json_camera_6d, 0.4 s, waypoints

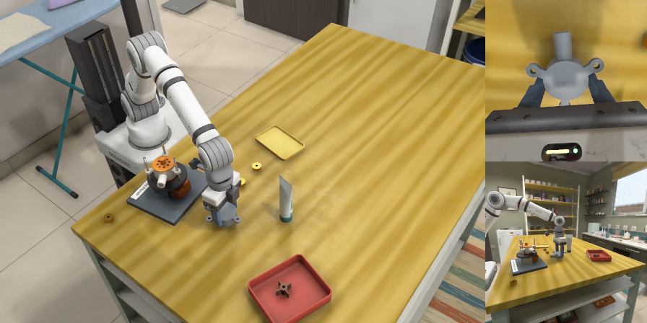R -47 141 1270, 8 71 69, 54 -62 57, 64. Camera 1025, -7 -71 -70
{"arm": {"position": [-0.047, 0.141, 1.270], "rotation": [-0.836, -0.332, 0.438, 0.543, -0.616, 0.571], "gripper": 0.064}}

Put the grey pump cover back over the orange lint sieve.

{"arm": {"position": [-0.064, 0.070, 1.212], "rotation": [-0.491, -0.578, 0.652, 0.868, -0.391, 0.308], "gripper": 0.054}}
